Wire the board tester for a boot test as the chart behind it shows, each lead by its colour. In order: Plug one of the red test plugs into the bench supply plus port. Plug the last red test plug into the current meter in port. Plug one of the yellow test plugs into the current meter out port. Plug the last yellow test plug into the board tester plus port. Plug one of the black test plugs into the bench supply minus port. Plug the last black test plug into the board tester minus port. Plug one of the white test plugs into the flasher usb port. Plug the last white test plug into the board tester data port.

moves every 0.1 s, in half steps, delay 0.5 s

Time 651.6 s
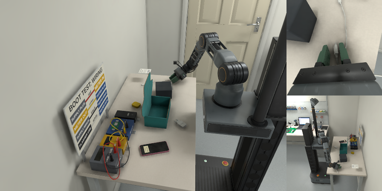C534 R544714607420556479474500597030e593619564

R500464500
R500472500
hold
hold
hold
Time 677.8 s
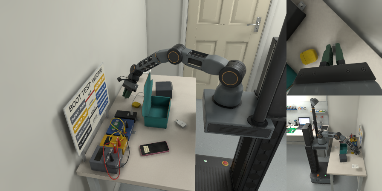C534 R458712552457582463435500576012e540626531

hold
hold
hold
hold
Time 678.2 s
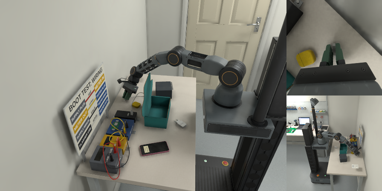C534 R458715552456582463435500576012e540628531

R500498500494500506500
R502496501489500513500
R503496503483500522500
R503494503476500528500
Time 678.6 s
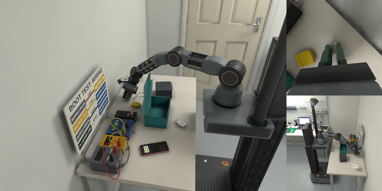C534 R458715552456582463435500576017e540628531

R503496505471500531500
R503494505473500531500
R505496504476500528500
R505496504480500523500
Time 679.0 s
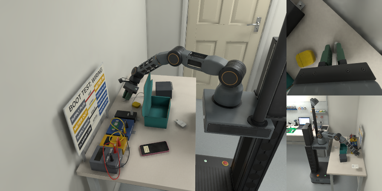C534 R458714552449575457435500576017e541629533

R501498503484498518500
R501498503490500512500
R502500501496500507500
hold
